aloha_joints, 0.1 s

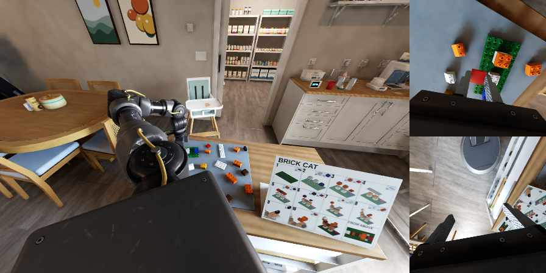R joints 126 22 -93 133 -74 32 -156, 365 -129 369, 0 0 -100, 0 100 0, 110. L joints 88 107 -111 96 -68 -2 58, 192 699 85, 0 0 -100, 35 94 0, 31. Torso joints 803. Base. Head 67 39. Camera 84 80 691, 30 72 -63, 92 -39 0
[1.543, 1.869, -1.931, 1.676, -1.187, -0.028, 1.015, 0.28, 2.202, 0.388, -1.618, 2.313, -1.293, 0.556, -2.722, 1.00, 0.803, 0.000, 0.000, 0.000, 1.171, 0.679]

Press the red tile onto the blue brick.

[1.537, 1.725, -1.944, 1.544, -1.164, 0.018, 1.045, 0.00, 2.203, 0.389, -1.617, 2.312, -1.293, 0.558, -2.723, 1.00, 0.803, 0.000, 0.000, 0.000, 1.171, 0.679]
